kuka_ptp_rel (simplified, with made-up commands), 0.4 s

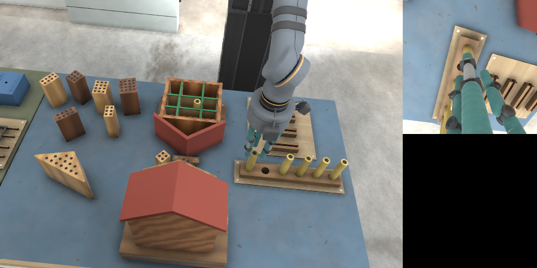R joints 21 -23 65 61 -17 63 15, 691 -41 935, 0 0 -100, -50 -87 0, 32. Torso joints 873. Base. Camera 1177 -196 1666, -58 0 -81, -8 100 6

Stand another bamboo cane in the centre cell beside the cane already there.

PTP_REL {A1 -0.35, A2 0.48, A3 2.62, A4 -0.98, A5 0.54, A6 -1.71, A7 0.38}
GRIP(9.6)
